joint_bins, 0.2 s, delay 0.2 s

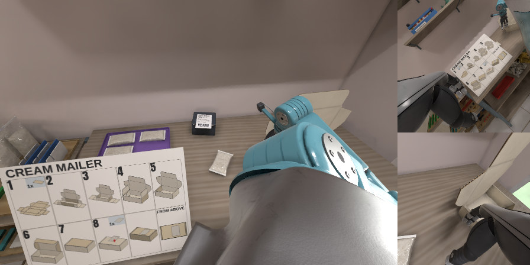R joints -46 19 77 133 44 -103 94, 92 -578 119, 35 15 -92, -51 -80 -32, 82, tips 15 -2 125, 21 95 125, 4 96 126. L joints 43 54 1 128 98 -95 -8, 379 242 305, 6 -12 -99, -46 88 -14, 49, tips 15 -15 124, 21 -79 125, 4 -79 126. Torso joints 303. Base. Head -62 40. Camera 110 -75 568, 36 -68 -64, -88 -47 0

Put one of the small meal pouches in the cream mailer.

124 147 121 122 149 138 126 224 128 128 128 128 128 128 128 128 128 129 128 128 128 128 128 128 131 128 128 128 128 128 128 128 128 128 127 128 128 128 128 128
